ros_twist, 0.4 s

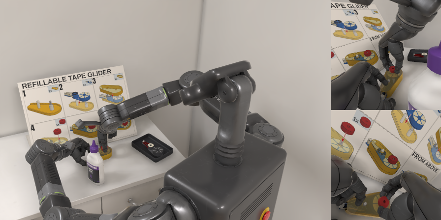R 588 -95 41, 0 0 -100, 85 -53 0, 18, tips 14 29 124, 24 61 125, 6 62 125, -10 43 56, -22 42 51. L 578 -16 30, -28 -51 -81, -59 76 -28, 19, tips 15 -23 124, 15 -71 126, 6 -44 74, -10 -40 66, -21 -39 60. Camera -331 612 894, 56 -65 -51, -73 -68 5

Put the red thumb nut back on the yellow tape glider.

right_twist: {linear: {x: 0.000, y: 0.003, z: -0.002}, angular: {x: 0.00, y: 0.00, z: -1.11}}
right_gripper: {position: 0.005}
right_thumb: {thumb_x: -0.006, thumb_y: -0.043, thumb_z: 0.011}
right_index: {index_x: 0.004, index_y: 0.021, index_z: 0.006}
right_middle: {middle_x: 0.001, middle_y: 0.024, middle_z: 0.009}
right_ring: {ring_x: 0.000, ring_y: 0.000, ring_z: 0.000}
right_little: {little_x: 0.000, little_y: 0.000, little_z: 0.000}
left_twist: {linear: {x: 0.001, y: 0.002, z: -0.002}, angular: {x: 0.00, y: 0.00, z: 0.00}}
left_gripper: {position: 0.018}
left_thumb: {thumb_x: 0.000, thumb_y: 0.000, thumb_z: 0.000}
left_index: {index_x: -0.002, index_y: 0.003, index_z: -0.003}
left_middle: {middle_x: 0.000, middle_y: 0.000, middle_z: 0.000}
left_ring: {ring_x: 0.000, ring_y: 0.000, ring_z: 0.000}
left_little: {little_x: 0.000, little_y: 0.000, little_z: 0.000}
